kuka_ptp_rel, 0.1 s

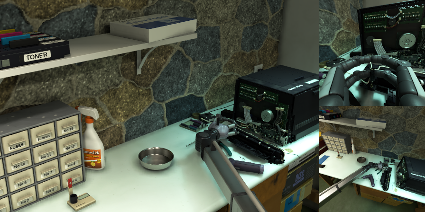R joints 77 304 312 90 46 1, 171 -1274 87, -54 -84 0, -84 54 -1, 0, tips 18 -8 130, 18 5 130, -18 12 131, -18 -12 130. Torso joints 557. Camera 428 436 860, 4 -93 -38, -100 -5 1

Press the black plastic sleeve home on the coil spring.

PTP_REL {A1 -0.02, A2 -0.1, A3 -0.1, A4 -0.32, A5 0.02, A6 0.22}
SET_torso({t1 -2.8})
